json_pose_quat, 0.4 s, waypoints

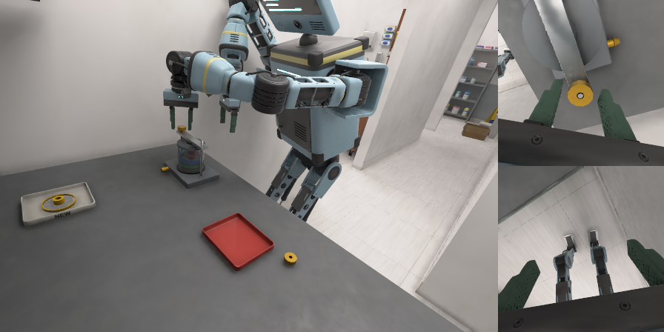R 358 -71 118, 0 0 -100, 0 -100 0, 110. L 575 34 158, 1 1 -100, 96 -26 1, 46. Base. Camera 748 882 461, -43 -78 -46, -90 42 12
{"right": {"position": [0.358, -0.071, 0.118], "rotation": [0.000, -1.000, 0.000, 0.000], "gripper": 0.110}, "left": {"position": [0.575, 0.034, 0.158], "rotation": [0.000, -0.795, -0.607, -0.005], "gripper": 0.046}, "base": [0.000, 0.000, 0.000]}

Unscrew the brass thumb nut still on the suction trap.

{"left": {"position": [0.574, 0.033, 0.156], "rotation": [0.002, -0.984, -0.177, -0.003]}}
